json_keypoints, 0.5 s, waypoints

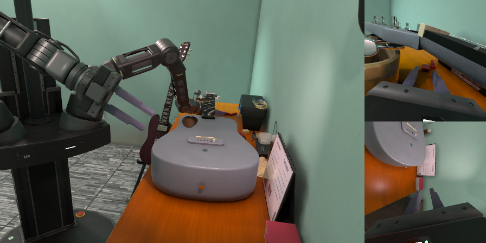R 571 140 1035, 59 64 -49, 17 49 85, 30. L 32 905 770, 5 95 -30, 100 -3 6, 42. Camera 1132 -165 1265, -75 56 -34, 58 81 4
{"right": {"points": [499.7, 63.4, 1093.8, 566.3, 128.1, 1013.7, 574.8, 152.6, 1056.1]}, "left": {"points": [25.6, 791.2, 805.8, 62.5, 904.5, 771.6, 0.9, 906.5, 767.7]}}

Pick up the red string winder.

{"right": {"points": [499.7, 63.5, 1093.6, 566.2, 128.2, 1013.6, 574.8, 152.7, 1055.9]}, "left": {"points": [25.1, 816.4, 803.6, 61.9, 929.6, 769.4, 0.4, 931.7, 765.5]}}
